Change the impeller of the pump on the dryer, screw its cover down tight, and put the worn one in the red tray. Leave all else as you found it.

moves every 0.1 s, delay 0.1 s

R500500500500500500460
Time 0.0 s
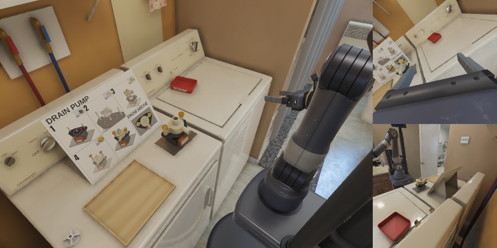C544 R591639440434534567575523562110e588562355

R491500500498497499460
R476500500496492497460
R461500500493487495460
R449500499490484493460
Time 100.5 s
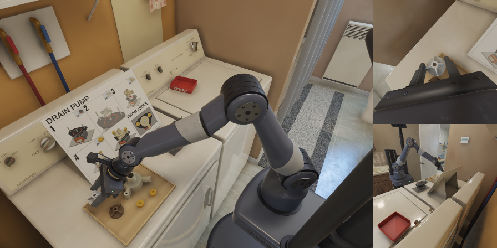C544 R430666345436574479469500595049e539577358

R538483551500506500500
R538485551500507500500
R538486551501508499500
R538487551501508499500
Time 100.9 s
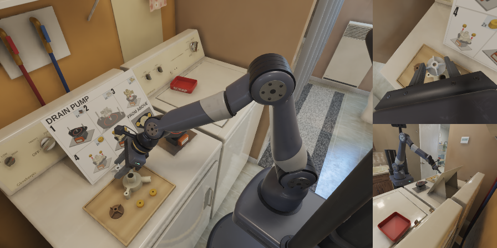C544 R445659367434574486479500598049e554569364

R538488551500509500500
R539489552500510500500
R539491552500510499500
R539493552500511499500
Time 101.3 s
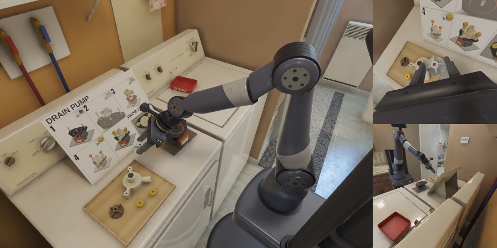C544 R462655389432574495493501600049e567565367

R539495552501512500500
R538497552501512500500
R538501553500513499500
R537506551500513499500
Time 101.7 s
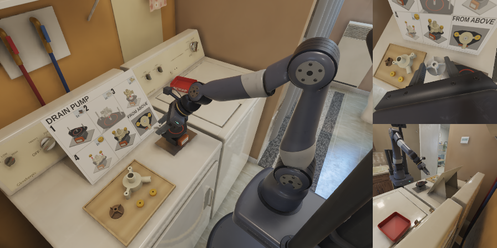C544 R478654411433574507511501599049e576563368

R532513542501511500500
R524519532501509500500
R513521519
R505518508500502500500
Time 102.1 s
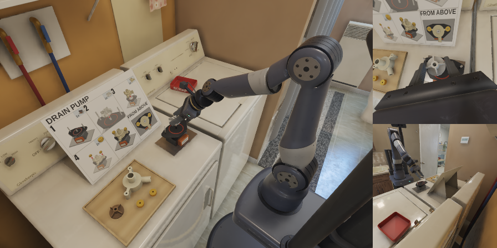C544 R488659424434573515523500597049e576564371

R502511502
hold
hold
R501500500
hold
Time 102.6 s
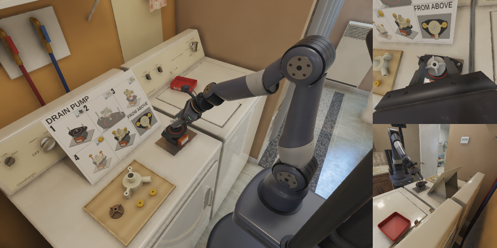C544 R488663425434573516524500597049e574564373

hold
hold
hold
R500500500
R499500500
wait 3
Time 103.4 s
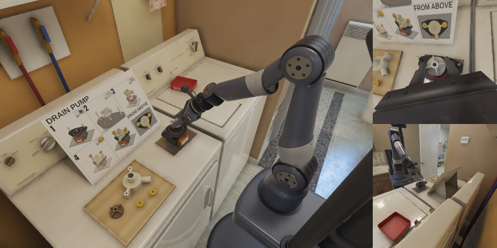C544 R488664425434573516524500597049e573564374

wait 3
R501500500
R502502500
R502505500
R502505500
R501505500
R501504500
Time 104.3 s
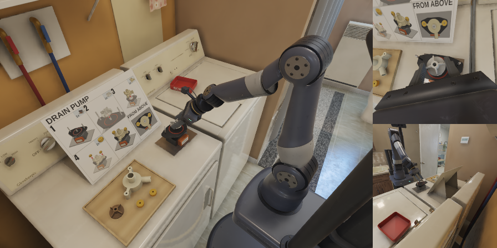C544 R488665425434573516524500597049e573565374

R500504500
R501505500
R501505500500500499500
R501505500
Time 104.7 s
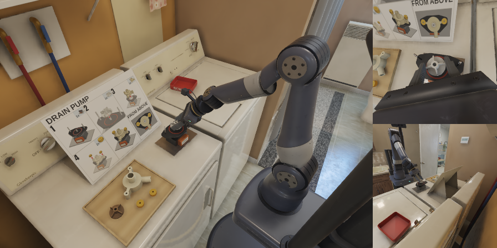C544 R488668425434573516524500597049e571565376

R501505500
R501504500
R501504500
R501505500
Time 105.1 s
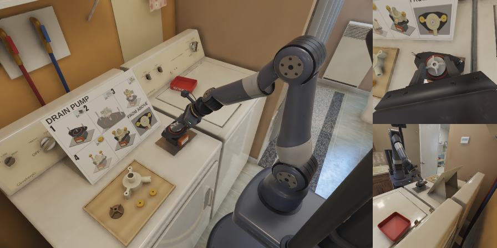C544 R488670425435574516524500597049e570566377

R501504500
hold
hold
R501500500500500500514
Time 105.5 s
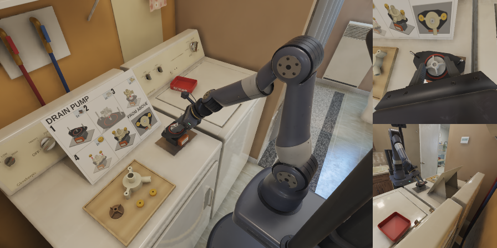C544 R488671425434574516524500597049e570566377

R501500500500500500508
hold
R500500500
hold
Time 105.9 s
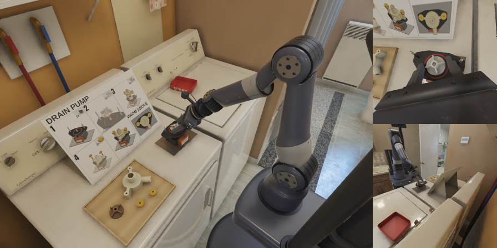C544 R488671425435574516524500597057e570566377

hold
R504491499
R507482497500500500493
R506478493500499500500
R502478487500497500500
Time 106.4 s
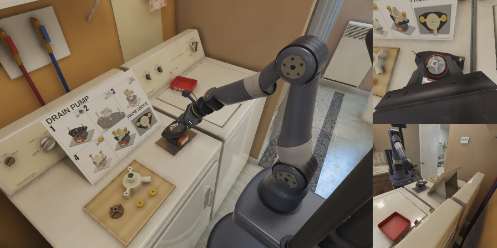C544 R490668425435574516524500597053e572565375

R491480475500492500500
R481483462500488499500
R472490452500484499500
R468495447499482499500
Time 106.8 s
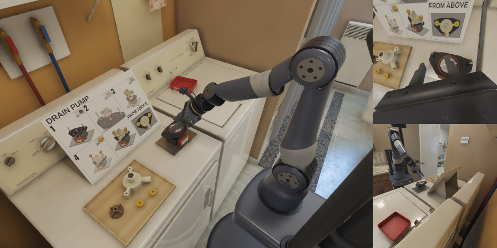C544 R486659414434574509513499599050e577563368

R465499447499481499500
R464502445500481498500
R464505446500482499500
R465509447500483499500
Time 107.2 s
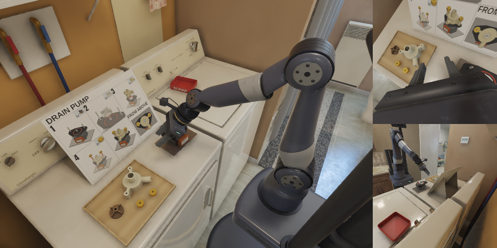C544 R470659388436576489483499598050e568565367

R468513453500485499500
R472517459499487500500
R481518472499491500500
R489517485500495500500
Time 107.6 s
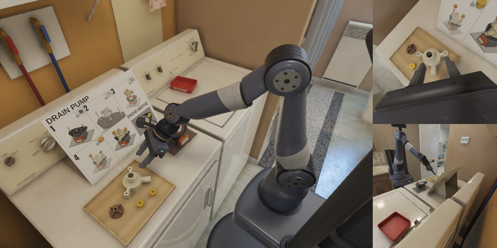C544 R458664371441577478465500594050e558568367

R496509495
hold
R501500500
hold
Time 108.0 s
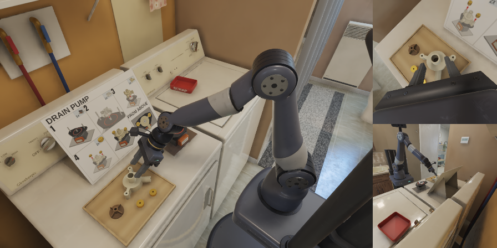C544 R455668367442577475461500592050e553570367

hold
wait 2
R502499501
hold
hold
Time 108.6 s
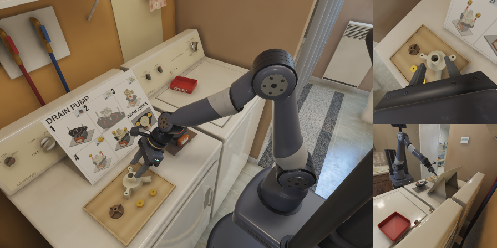C544 R455669367442577475461500592050e553570367

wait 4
R497508498499500500492
R492516496
R490519496500500500500
R491516496
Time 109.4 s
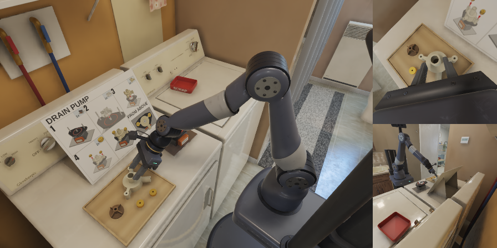C544 R452674365442577475461500592042e548573367

R493513497
R494511497
hold
R500501500
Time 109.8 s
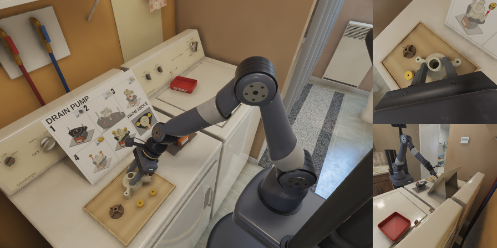C544 R449679364442577475461500592042e543575368

hold
R502500500500500500460
R502499500500500500460
R501499500500500500462
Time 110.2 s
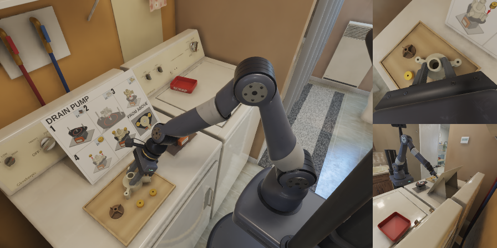C544 R449679364442577475461500592029e543575368

hold
hold
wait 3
R501490501
R502480502
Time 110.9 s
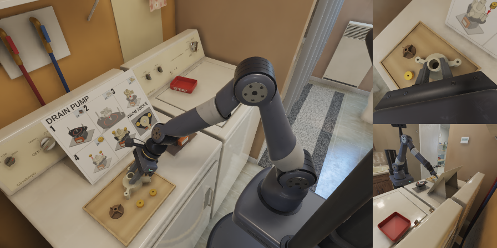C544 R449679364442577475461500592028e543575368

R507469508500503501500
R512462517500506500500
R518461527500509500500
R524464536500512500500
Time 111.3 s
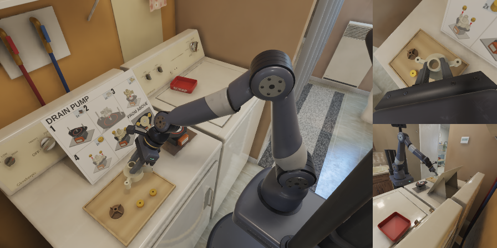C544 R453663371440577480468500595028e556569367

R528468542500514500500
R530471546500516500500
R530477547500517500500
R532479549500518500500
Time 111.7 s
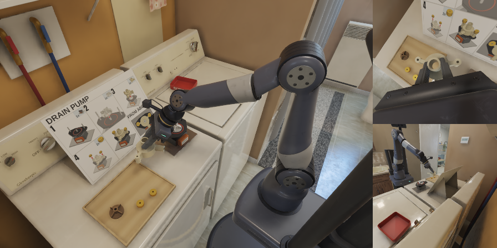C544 R465651390436577494491500600028e571564366

R532483549500518500500
R533486550501518500500
R533491549501518499500
R532495548500517500500
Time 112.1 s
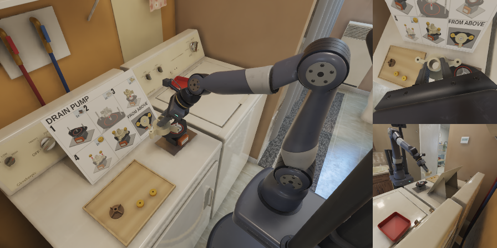C544 R477645409437577509514500599028e579563365

R528502542500515500500
R521509531500511500500
R512514518501507500500
R505515508
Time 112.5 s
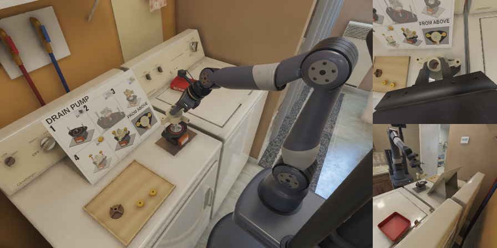C544 R488648425440577521534500594028e581562366

R502509502500501499500
hold
hold
R500500500
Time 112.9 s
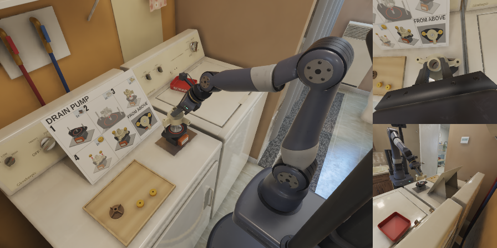C544 R488650425441577522534500594028e580563367

hold
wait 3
R501500500
R501502500500501501500
R501504500
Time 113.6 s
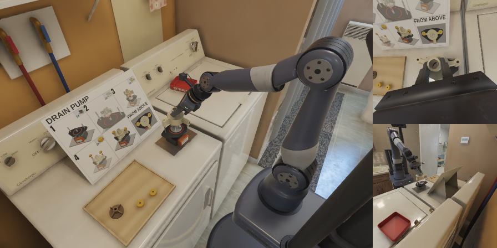C544 R488651425440577522535500594028e580563367

R500505500
R500506500
R501505500
R501505500
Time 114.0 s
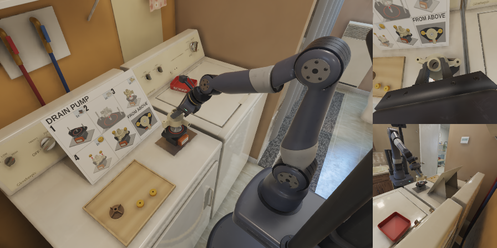C544 R488653425440577522535500594028e579563368

R501505500
R501505500
R501504500
R501504500
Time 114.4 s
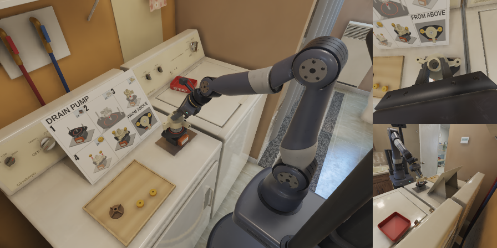C544 R488656425440577522535500594028e578563368

R501505500
R500505500
R500505500
R501505500
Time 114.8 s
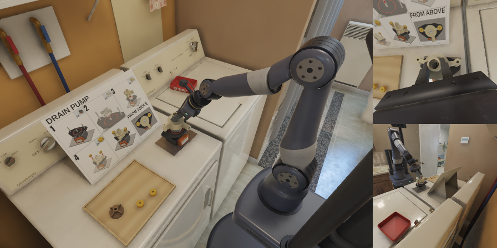C544 R488658425440577522535500594028e577563369

R501505500
R501504500
R501504500
R500505500
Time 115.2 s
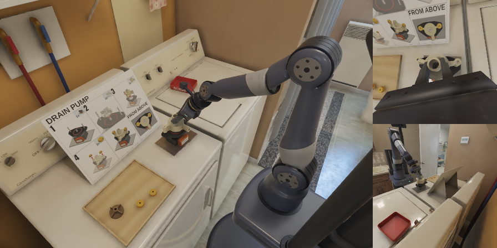C544 R488660425440577522535500594028e576563370

R500505500
R501505500
R501505500
R501505500
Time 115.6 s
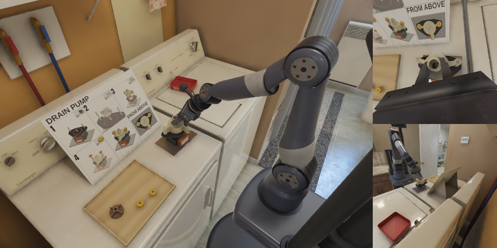C544 R488663425440577522535500594028e574564371

R501504500
R501503500
hold
hold
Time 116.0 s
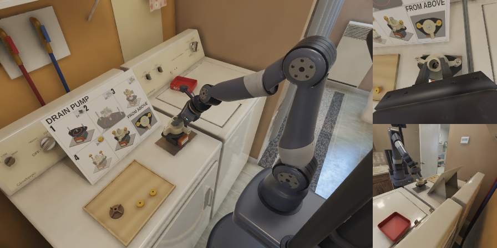C544 R488663425440577522535500594028e574564372

R500500500
hold
hold
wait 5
R501499500500500500516
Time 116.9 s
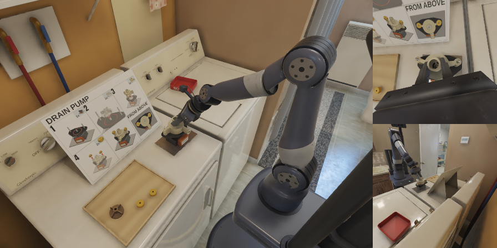C544 R488663425440577522535500594028e574564372

hold
hold
R500500500
hold
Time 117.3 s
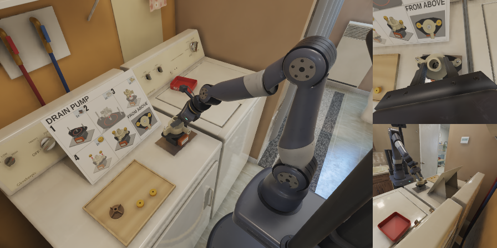C544 R488663425440577522535500594044e574564372

hold
R501498500
R504493499
R507485497501499500496
R513476494504495497500
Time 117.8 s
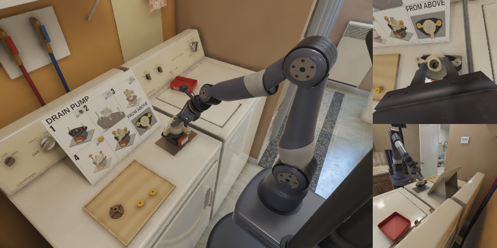C544 R489661425440577522535500594044e576563370

R518469490507489493500
R523463481512479489500
R526462471517470486500
R525468462519463485500
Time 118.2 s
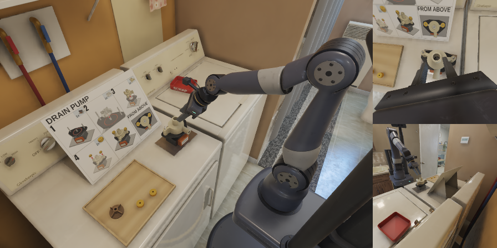C544 R496650420444580521517487598040e586562361

R521478456519457484500
R514491454518454484500
R508500452517451485500
R503508453517449486500
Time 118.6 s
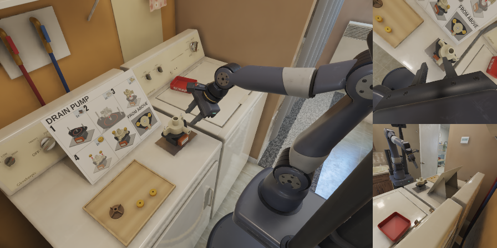C544 R505640403452587513455463581040e600562352

R499514455516448488500
R495518458515448489500
R492521461514447489500
R489523463513447490500
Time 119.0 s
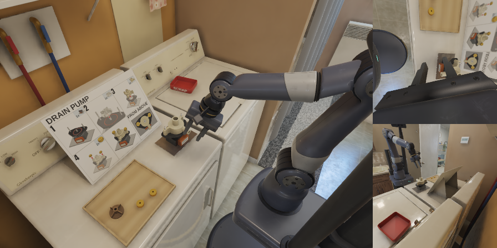C544 R505646381465594502407465506040e599562355

R487525464512447491500
R484526467511448492500
R481527469510448492500
R477528472509450492500
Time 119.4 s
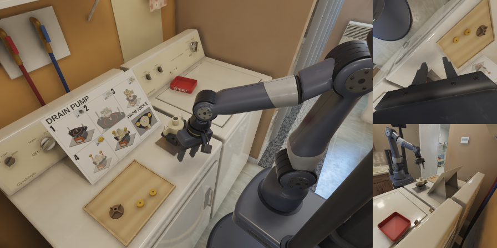C544 R500655368477597498423481439040e588562358

R472530475508450492500
R466532479506452492500
R462531483505456493500
R462526491504465494500
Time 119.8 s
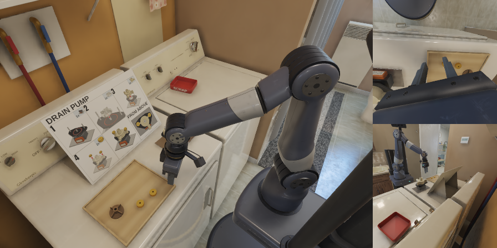C544 R485670356493600498493498400040e558568358

R466519498502474496500
R474512501501484498500
R484506503501492499500
R493502502
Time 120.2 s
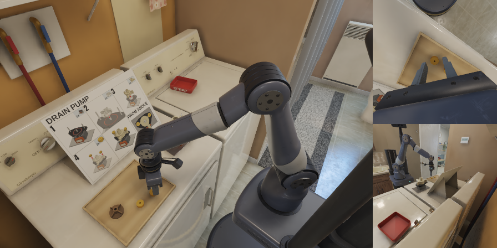C544 R472678355500600500527500404040e543575357

hold
hold
hold
hold
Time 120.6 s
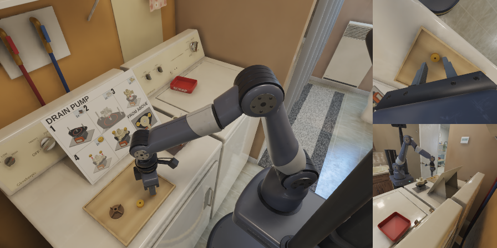C544 R471678355500600501528501404040e543575357

hold
R501503500499507500495
R501506500499514500500
R501508500500519500500
R501509500500521500500
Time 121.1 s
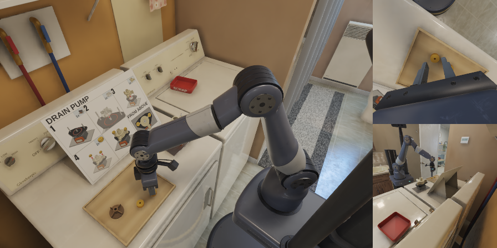C544 R471680355500600500515500401035e541576357

R501511500500516500500
R502512501500509500500
R502513500
R501512500500501501485
